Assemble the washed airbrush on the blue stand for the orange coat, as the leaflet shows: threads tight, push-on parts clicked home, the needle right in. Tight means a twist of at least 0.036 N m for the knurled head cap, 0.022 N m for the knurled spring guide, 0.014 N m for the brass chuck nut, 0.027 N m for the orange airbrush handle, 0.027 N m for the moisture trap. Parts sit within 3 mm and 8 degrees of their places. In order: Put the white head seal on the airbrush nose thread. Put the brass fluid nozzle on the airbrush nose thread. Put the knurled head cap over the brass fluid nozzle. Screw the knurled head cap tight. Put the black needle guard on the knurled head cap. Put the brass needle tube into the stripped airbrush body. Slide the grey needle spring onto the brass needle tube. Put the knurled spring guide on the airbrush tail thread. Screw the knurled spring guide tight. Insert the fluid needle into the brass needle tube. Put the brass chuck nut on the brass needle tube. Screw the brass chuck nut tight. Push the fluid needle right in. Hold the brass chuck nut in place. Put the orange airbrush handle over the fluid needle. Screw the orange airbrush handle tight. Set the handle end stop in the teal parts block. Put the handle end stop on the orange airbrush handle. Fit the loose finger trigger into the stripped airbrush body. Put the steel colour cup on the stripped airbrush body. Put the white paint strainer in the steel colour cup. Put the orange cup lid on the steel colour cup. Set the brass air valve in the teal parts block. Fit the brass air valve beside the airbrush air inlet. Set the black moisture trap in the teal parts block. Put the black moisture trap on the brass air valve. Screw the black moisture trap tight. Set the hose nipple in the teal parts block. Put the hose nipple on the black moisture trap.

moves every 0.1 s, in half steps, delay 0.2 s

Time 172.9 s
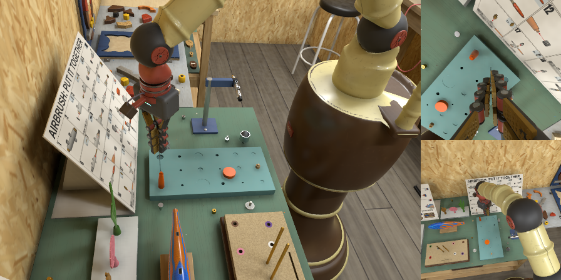C543 R484649407505600504418501557000e560521443

R512464563471508500500
R519468593465510499500
R521472611463508498500
R522476614464506496500
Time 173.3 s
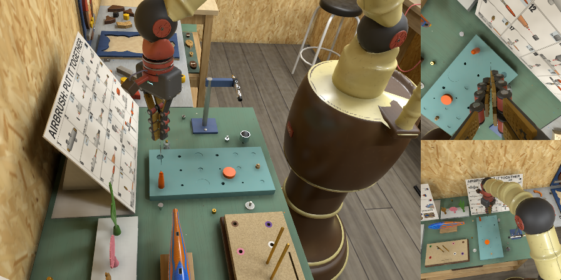C543 R485641412504600493419507559000e564513451

R523480612467506496500
R524484610467506496500
R525486611464504496500
R526488614461504497500
